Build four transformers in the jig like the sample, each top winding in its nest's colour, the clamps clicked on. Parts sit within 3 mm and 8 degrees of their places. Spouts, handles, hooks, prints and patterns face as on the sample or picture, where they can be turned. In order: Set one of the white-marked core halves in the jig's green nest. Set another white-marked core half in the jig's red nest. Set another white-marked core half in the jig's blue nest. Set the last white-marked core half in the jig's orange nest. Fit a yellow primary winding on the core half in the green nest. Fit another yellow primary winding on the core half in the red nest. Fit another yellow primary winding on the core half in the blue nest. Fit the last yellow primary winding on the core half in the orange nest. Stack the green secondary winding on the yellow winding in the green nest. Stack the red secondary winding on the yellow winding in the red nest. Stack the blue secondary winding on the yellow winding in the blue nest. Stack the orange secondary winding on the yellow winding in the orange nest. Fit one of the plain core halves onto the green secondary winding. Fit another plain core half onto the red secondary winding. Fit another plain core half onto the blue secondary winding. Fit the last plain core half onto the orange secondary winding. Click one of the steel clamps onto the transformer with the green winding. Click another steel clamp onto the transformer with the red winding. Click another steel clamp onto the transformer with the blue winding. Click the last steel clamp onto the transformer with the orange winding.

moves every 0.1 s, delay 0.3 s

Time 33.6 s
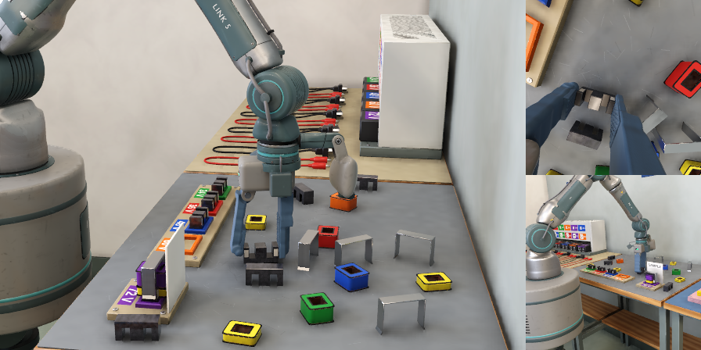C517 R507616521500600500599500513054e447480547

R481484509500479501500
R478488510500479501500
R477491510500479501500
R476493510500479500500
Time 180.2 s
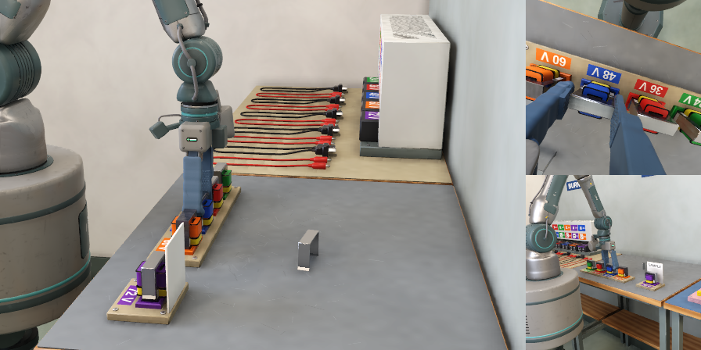C517 R474612558500600499514501599060e429463567

hold
hold
hold
R499500501
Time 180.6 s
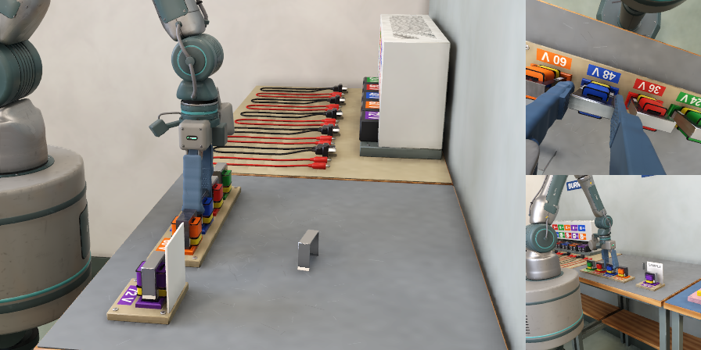C517 R474610558500600500514500599060e428463567

R499501501
R499502501
R499500501500500500510
R499499501500500500507
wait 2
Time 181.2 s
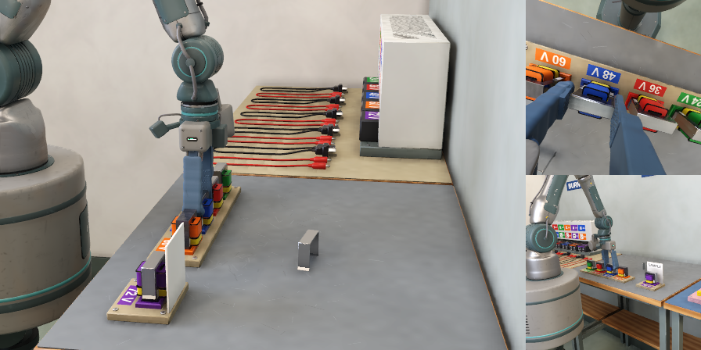C517 R474612558500600500514500599060e429463567

hold
R499498501
R499495502
R499488502
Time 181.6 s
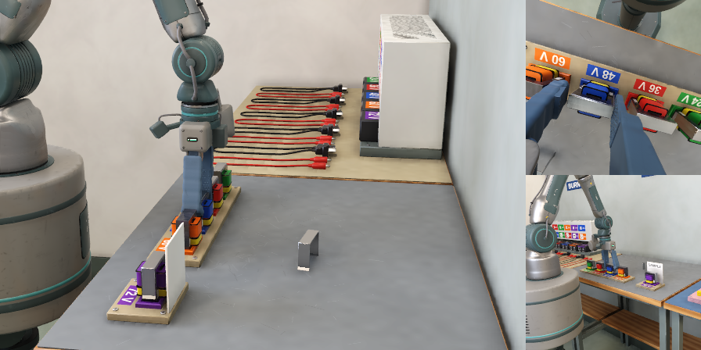C517 R474611559500600500514500599067e429463567

R499480501
R498466501
R501456499500500500507
R516461489500501500500
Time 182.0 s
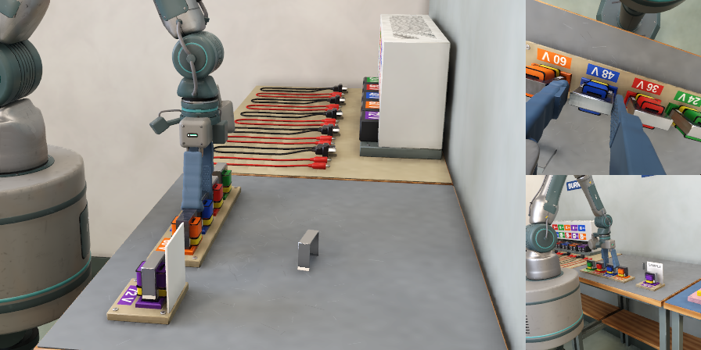C517 R474607559500600500514500599067e425461568

R533477478500503500500
R545491470500504500500
R547496468500505500500
R545497468500505500500
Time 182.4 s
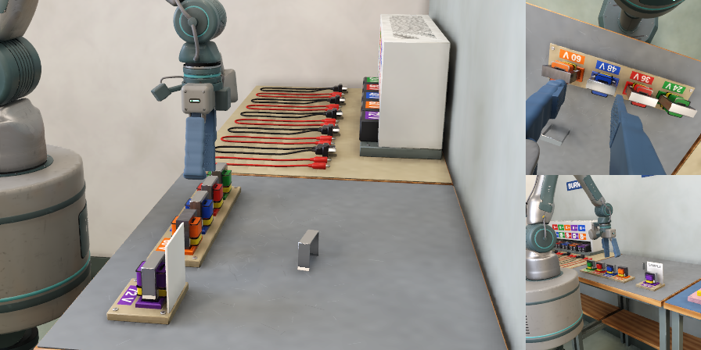C517 R480594555500600500515500599074e418458568

R545499469500505500500
R546501469500504499500
R545503470499504499500
R542510471499504499500
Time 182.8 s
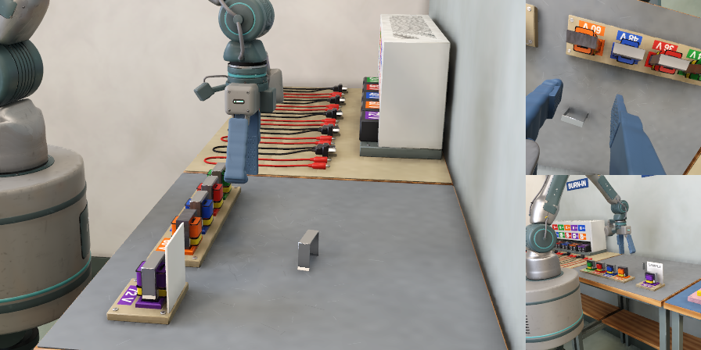C517 R499593543499600500522500598074e431465562

R538519475499504499500
R527527482500504499500
R516528489499503499500
R506522496499502499500
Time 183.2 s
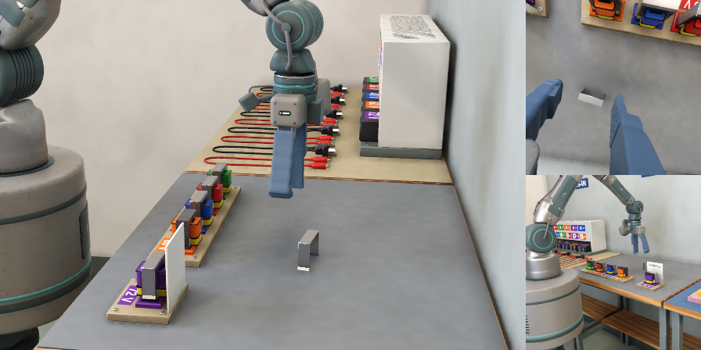C517 R517597531499600500527500596074e445476555

R502513499
R499505501
R499501500500500499500
hold
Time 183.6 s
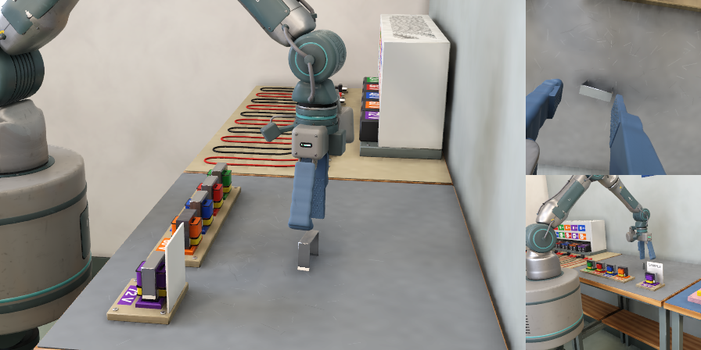C517 R522607528499600500530500595074e451482552

hold
hold
R498510501
R498521501500501500500
